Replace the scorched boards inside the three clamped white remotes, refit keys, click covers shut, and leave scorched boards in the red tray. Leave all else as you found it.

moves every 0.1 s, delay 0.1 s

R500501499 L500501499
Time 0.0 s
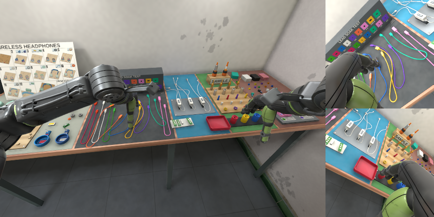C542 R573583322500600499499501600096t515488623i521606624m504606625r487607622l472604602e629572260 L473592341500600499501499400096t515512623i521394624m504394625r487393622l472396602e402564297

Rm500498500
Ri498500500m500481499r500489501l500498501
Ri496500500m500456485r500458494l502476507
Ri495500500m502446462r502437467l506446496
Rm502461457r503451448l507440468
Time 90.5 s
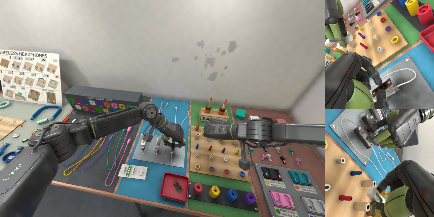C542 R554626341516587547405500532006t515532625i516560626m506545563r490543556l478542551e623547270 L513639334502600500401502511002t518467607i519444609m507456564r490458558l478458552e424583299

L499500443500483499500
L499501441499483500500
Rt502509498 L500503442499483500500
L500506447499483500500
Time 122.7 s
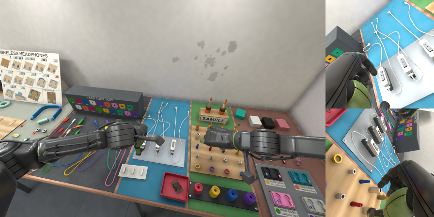C542 R552626331516587547405500532026t515519625i515575625m506543574r490540566l478539560e627551265 L479625329500600500486500401034t515487610i515419611m506456574r490460566l478461559e401584287

hold
hold
hold
hold
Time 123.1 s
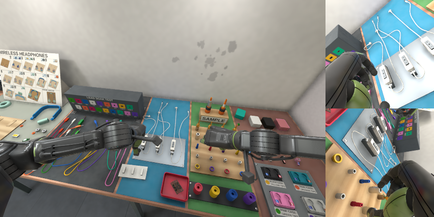C542 R552626331516587547405500532026t515519625i515575625m506543574r490540566l478539560e626551265 L478625329500600500486500401034t515487610i515419611m506456574r490460566l478461559e399584286

hold
hold
hold
hold
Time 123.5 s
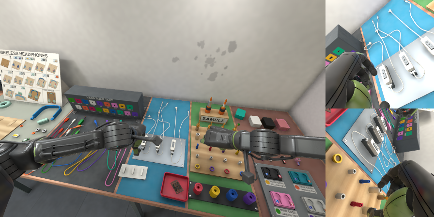C542 R552626331516587547405500532026t515519625i515575625m506543574r490540566l478539560e627551265 L478625329500600500486500401034t515487610i515419611m506456574r490460566l478461559e400584286

done
